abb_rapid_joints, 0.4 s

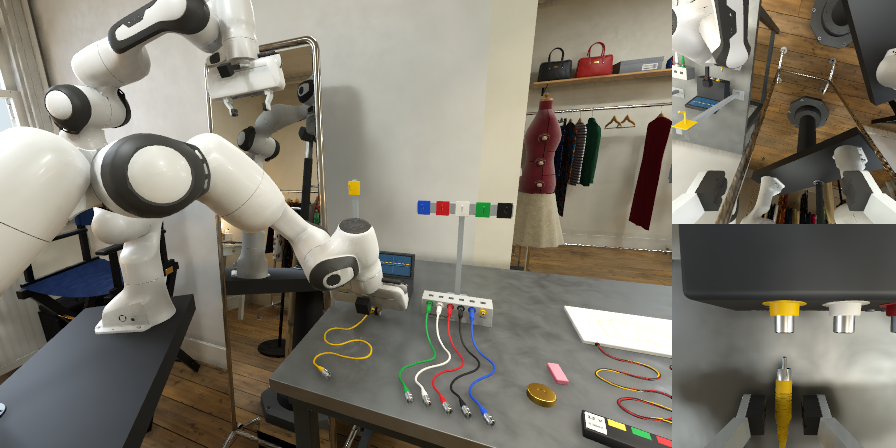R joints 37 46 -7 91 31 25 -47, 711 20 838, 23 30 -93, 80 -60 0, 24. L joints 11 -21 7 97 9 99 83, 447 191 1371, 4 -13 -99, -90 43 -10, 80. Camera 461 -682 1264, 22 94 -24, 97 -24 -4
T_ROB_R: MoveAbsJ [36.5,46.3,-7.1,91.2,30.9,24.9,-46.9], vmax, fine, tool0;
T_ROB_R: g_MoveTo 24.0;
T_ROB_L: MoveAbsJ [10.5,-21.5,7.0,97.5,9.0,99.1,83.4], vmax, fine, tool0;
T_ROB_L: g_MoveTo 80.0;

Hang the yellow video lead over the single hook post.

T_ROB_R: MoveAbsJ [37.3,44.6,-8.1,92.7,30.7,24.9,-45.1], vmax, fine, tool0;
